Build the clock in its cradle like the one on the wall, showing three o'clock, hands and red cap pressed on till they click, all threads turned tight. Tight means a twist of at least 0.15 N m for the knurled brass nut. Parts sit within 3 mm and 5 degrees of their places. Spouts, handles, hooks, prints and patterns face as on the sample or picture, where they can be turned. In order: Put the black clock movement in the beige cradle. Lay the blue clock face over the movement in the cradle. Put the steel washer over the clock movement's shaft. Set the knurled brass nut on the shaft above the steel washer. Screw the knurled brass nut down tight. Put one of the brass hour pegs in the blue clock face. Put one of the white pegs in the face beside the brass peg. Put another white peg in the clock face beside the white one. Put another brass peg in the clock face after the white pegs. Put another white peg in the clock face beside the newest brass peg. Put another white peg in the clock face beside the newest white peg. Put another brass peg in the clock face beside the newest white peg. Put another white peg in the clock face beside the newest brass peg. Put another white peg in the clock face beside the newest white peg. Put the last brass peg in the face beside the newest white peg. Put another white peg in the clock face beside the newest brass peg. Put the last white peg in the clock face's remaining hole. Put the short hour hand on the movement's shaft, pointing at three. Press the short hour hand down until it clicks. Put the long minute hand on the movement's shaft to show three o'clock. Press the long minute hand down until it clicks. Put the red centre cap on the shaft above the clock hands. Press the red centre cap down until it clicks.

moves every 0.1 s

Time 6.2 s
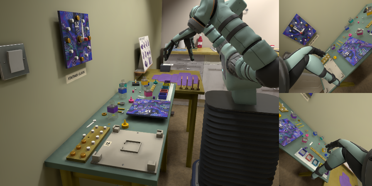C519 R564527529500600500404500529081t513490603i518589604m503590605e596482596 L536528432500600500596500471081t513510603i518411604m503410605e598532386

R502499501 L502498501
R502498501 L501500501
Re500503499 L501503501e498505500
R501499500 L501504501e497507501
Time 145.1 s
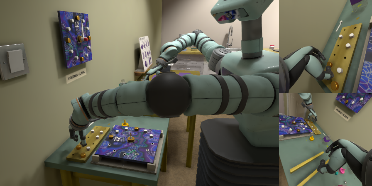C519 R515572476505597475402500480016t513519590i514560591m505536562e586516545 L440601395501600500573499432014t515479590i514442591m505464562e513531337

L496519499
L502509501500501501500
L503502500
hold
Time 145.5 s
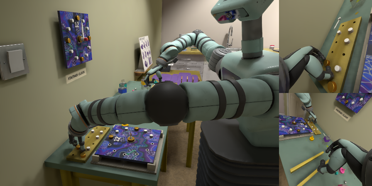C519 R515571476505597475402500480016t513519590i514560591m505536562e586516545 L440605395500600500572500431014t515479590i514442591m505464562e513536338

hold
hold
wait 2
L502498501
hold
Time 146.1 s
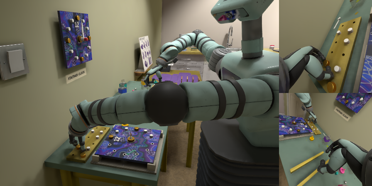C519 R515572476505597475402500480016t513519590i514560591m505536562e586516545 L440605396500600500572500431014t515479590i514442591m505464562e512536339

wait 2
Lt500496500i500504500
hold
Lt500496500i500504500
Lt500497500i500504500
Li500504500
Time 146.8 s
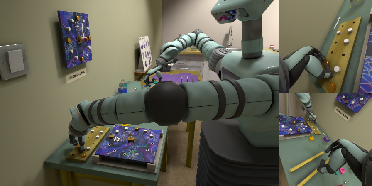C519 R515572476505597475402500480016t513519590i514560591m505536562e586516545 L440605396500600500572500431008t515475590i515446591m505464562e512536339

L502497500t500498500i501505500
L502490500t500500499i501502499
L506483499t500496497i501505497m501500498
L521479497t501492496i501508495m501500497
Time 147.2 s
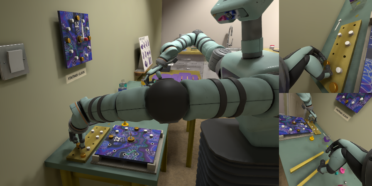C519 R515572476505597475402500480016t513519590i514560591m505536562e586516545 L441602396500600500573500431007t514475590i515448591m505464562e513534337

L538478495e512464479
L548480493t501491497i501509496m500500497e516460478
L553483493i502509496m500500497e518463479
L554485494e520469480
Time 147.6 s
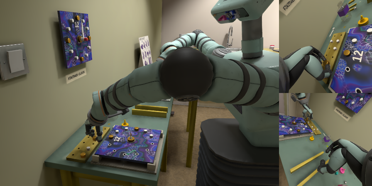C519 R515571476505597475402500480016t513519590i514560591m505536562e586516545 L460594393499600500573501431006t515474590i515448591m506464558e520516328

L554486494t501490496m500500497e520475481
L554487494e520482480
L555490495e519489479
L556494496i501510495m500500498e517495480
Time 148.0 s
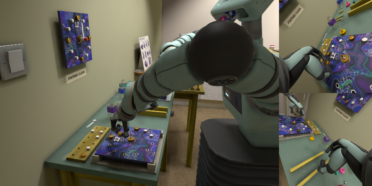C519 R515572476505597475402500480016t513519590i514560591m505536562e586516545 L483589391499600500573501431005t515474590i516448592m506464555e530508318

L555498499
L552506504
L546513508
L530516508m500499499
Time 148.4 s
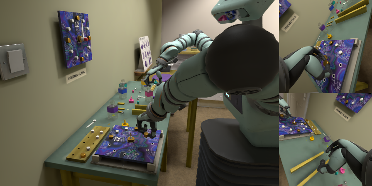C519 R515572475505597475402500480016t513519590i514560591m505536562e586516545 L505591392499600500573501431005t515474590i515448592m506464554e532510312

L514514505
L506508502
hold
hold
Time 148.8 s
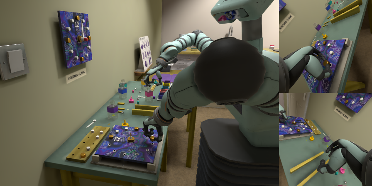C519 R515572476505597475402500480016t513519590i514560591m505536562e586516545 L508595394500600500572500431006t515474590i515448592m506463553e530514314

hold
hold
hold
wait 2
L500499499
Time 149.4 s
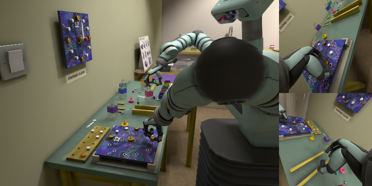C519 R515572476505597475402500480016t513519590i514560591m505536562e586516545 L508595394500600500572500431006t515474590i515448592m506463553e530514314

hold
hold
hold
L501503500
L500506501
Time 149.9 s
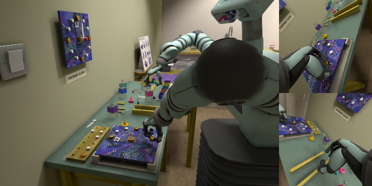C519 R515572476505597475402500480016t513519590i514560591m505536562e586516545 L508596394500600500572500431006t515474590i515448592m506463553e529514314

L500505500
L501504499
L501503499
L501503500
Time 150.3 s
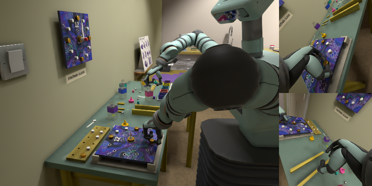C519 R515572476505597475402500480016t513519590i514560591m505536562e586516545 L508598394500600500572500431006t515474590i515448592m506463553e529516314

hold
hold
hold
hold
hold
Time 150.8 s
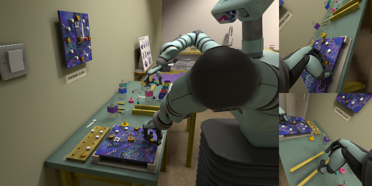C519 R515572476505597475402500480016t513519590i514560591m505536562e586516545 L508599394500600500572500431005t515473590i515448591m506463553e528517314

Lt501496499i501505498
L501499500t500500499i500501500
L501497500t500501500i500499500
L501495500t500502500i500498500
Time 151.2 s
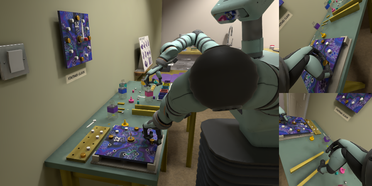C519 R515572476505597475402500480016t513519590i514560591m505536562e586516545 L508598394500600500572500431007t515475590i515447592m506463553e528517314

L501490499
L500487500
L496492504i500499500
L493499507m500501504e493498512
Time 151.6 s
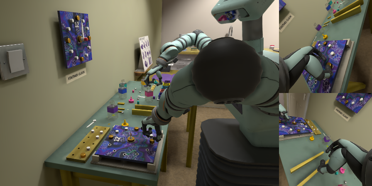C519 R515571476505597475402500480016t513519590i514560591m505536562e586516545 L506595395500600500572500431009t515476590i515446591m506463553e529514314

L495507505i500499500m500501506e492503509
L499513502t500500501m500501508
L501514500
L501512499
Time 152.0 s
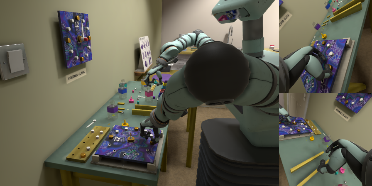C519 R516571476505597475402500480016t513519590i514560591m505536562e586516545 L506599396500600500572500431007t514474587i515445591m506464561e526516317

L500511499t500502504
L498509499t501504506
L498500499t501505507
L497490500t501506507
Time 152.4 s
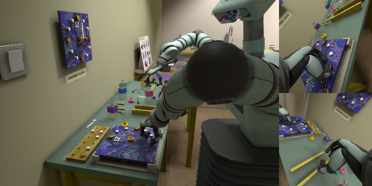C519 R515572476505597475402500480016t513519590i514560591m505536562e585516545 L505598396500600499572499431008t515475590i515445591m506464561e526515317

L495486502501501500500t500506506
L491486505501502500500t500502502
L479485511500505501500t500499499
L466483517500508501500t500498497m500499501e493482525
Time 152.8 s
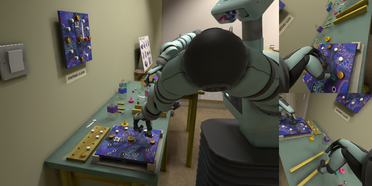C519 R516571475505597475402500480016t513519590i514560591m505536562e586516545 L498592400500600500568500427011t515478592i515445591m506464561e527511320

L458485521500509500500
L455489523500509500500
L454495523501509501500
L454501523501509501500
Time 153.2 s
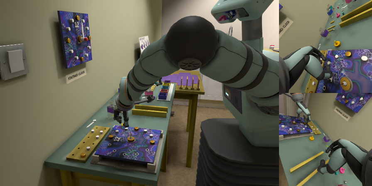C519 R515572476505597475402500480016t513519590i514560591m505536562e586516545 L477589411500600500558500418010t515477590i515445591m506463562e522506334

L457510521500509501500
L460519520501509501500
L463526518501508501500i500499500
L469529514500506501500
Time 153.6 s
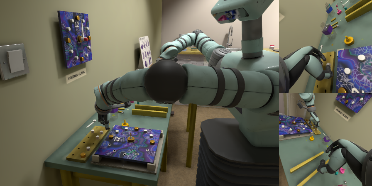C519 R515572476505597475402500480016t513519590i514560591m505536562e586516545 L459598420501600500547500412010t515477590i515445592m506463562e513526343

L483526508500504501500
L496519502
L501510499
hold
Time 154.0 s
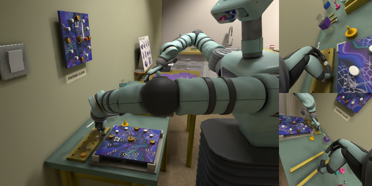C519 R515571476505597475402500480016t513519590i514560591m505536562e586516545 L456605421500600500544500410011t515477590i515444592m506463562e511536348

hold
hold
hold
Lt500495500i500505500
L502498498
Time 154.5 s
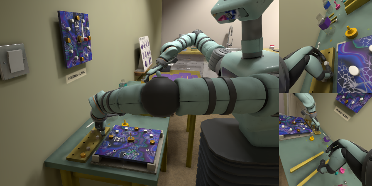C519 R515572476505597475402500480016t513519590i514560591m505536562e586516545 L456605421500600500545500411010t515476590i515445592m506463562e511536348

Li500505500
Li501505500
Li501505500
L501498499t500501499i500502499
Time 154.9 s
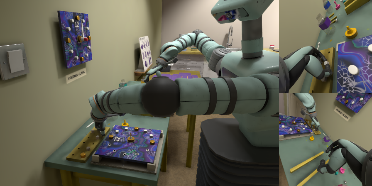C519 R515572476505597475402500480016t513519590i514560591m505536562e586516545 L456605421500600500545500411004t515473591i515450592m506463562e511536348

L502492499t501497498i501504497m500500497
L505485498t501493496i501506495
L517479496
L531477492t501492497i501508497m500500497e507468483
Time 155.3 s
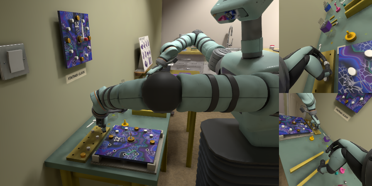C519 R515572476505597475402500480016t513519590i514560591m505536562e586516545 L459600420500600500545500411003t515473589i515451591m506463560e512531345

L541478490e510463482
L545482488m500500497e513465481
L546487484m500500497e514468481
L545491478e516473481
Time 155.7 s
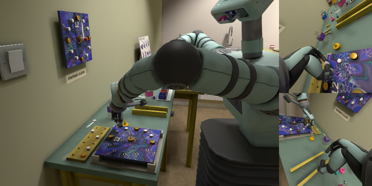C519 R515571476505597475402500480016t513519590i514560591m505536562e586516545 L478592415499600500545501411003t515473590i515452592m506463556e517514336

L542495472e518477477
L539498467m500500498
L535501462
L530503458
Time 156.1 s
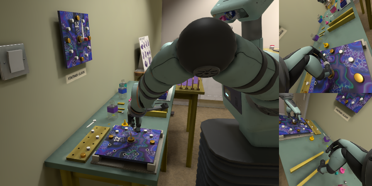C519 R515572476505597475402500480016t513519590i514560591m505536562e586516545 L494591402499600501545501411003t515473590i515452592m506463554e527507323

L525503458
L522503461
L515506474e516512475
L508509487e505513487
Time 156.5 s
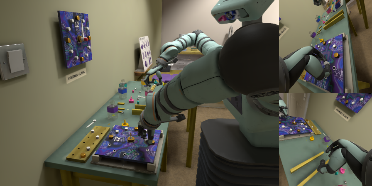C519 R515571475505597475402500480016t513519590i514560591m505536562e586516545 L503593386499600501545501411003t515473590i515452592m506463554e537510308

L503507495
hold
hold
L502498500
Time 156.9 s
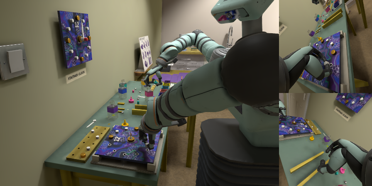C519 R515572476505597475402500480016t513519590i514560591m505536562e586516545 L503596385500600500545500410003t515473590i515452592m506463554e537512307

hold
hold
hold
L500503501
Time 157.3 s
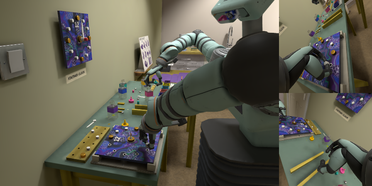C519 R515572475505597475402500480016t513519590i514560591m505536562e586516545 L503596385500600500545500410003t515473590i515452592m506463554e537512307

L500506502
L501506501
L501504500
L501503500
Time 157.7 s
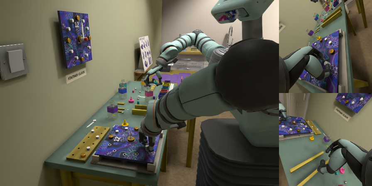C519 R515572476505597475402500480016t513519590i514560591m505536562e586516545 L503598385500600500545500410003t515473590i515452592m506463554e535514307

L501503500
hold
hold
hold
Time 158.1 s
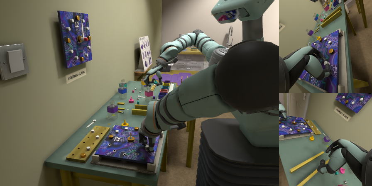C519 R515572475505597475402500480016t513519590i514560591m505536562e586516545 L503599385500600500545500410003t515473590i515452592m506463554e535514307

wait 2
Lt500496499i501504498
L501499500t499500500i500501500
L501497500t500501500i500499500
L501495499t500502500i500498500
L501491499t500502500i499497500
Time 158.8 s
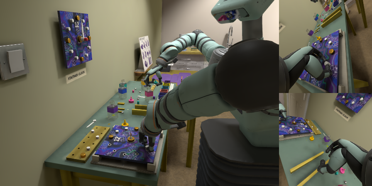C519 R515572476505597475402500480016t513519590i514560591m505536562e586516545 L503598385500600500545500410005t515474590i515450592m506463554e535514307

L501488501t500503500i500497500
L499491506i499495500m500500501
L496499509t500501500m500501504
L497508507m500501506
